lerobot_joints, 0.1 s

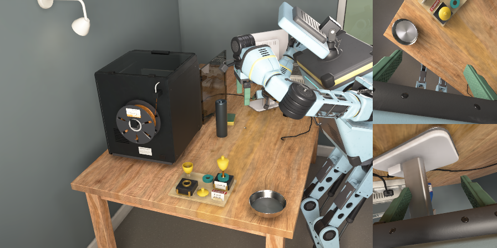R joints 95 105 -127 126 12 -86 143, 176 -656 84, 1 -82 -57, 100 1 0, 88. L joints 128 21 -72 86 -76 114 -110, 480 94 448, 0 0 -100, 0 -100 0, 110. Torso joints 441. Base. Camera 830 1488 1082, -7 -88 -46, -99 12 -7
{"right_j1.pos": 95.1, "right_j2.pos": 104.9, "right_j3.pos": -126.8, "right_j4.pos": 125.9, "right_j5.pos": 11.7, "right_j6.pos": -86.1, "right_j7.pos": 143.1, "right_grip.pos": 80, "left_j1.pos": 128.3, "left_j2.pos": 21.1, "left_j3.pos": -71.7, "left_j4.pos": 86.0, "left_j5.pos": -75.8, "left_j6.pos": 114.3, "left_j7.pos": -109.7, "left_grip.pos": 100, "t1.pos": 441.4, "forward.pos": 0.0, "left.pos": 0.0, "turn_left.pos": 0.0}

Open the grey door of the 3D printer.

{"right_j1.pos": 93.5, "right_j2.pos": 106.4, "right_j3.pos": -127.7, "right_j4.pos": 128.3, "right_j5.pos": 8.1, "right_j6.pos": -85.6, "right_j7.pos": 143.7, "right_grip.pos": 80, "left_j1.pos": 128.4, "left_j2.pos": 21.2, "left_j3.pos": -71.7, "left_j4.pos": 86.1, "left_j5.pos": -75.8, "left_j6.pos": 114.3, "left_j7.pos": -109.7, "left_grip.pos": 100, "t1.pos": 441.4, "forward.pos": 0.0, "left.pos": 0.0, "turn_left.pos": 0.0}
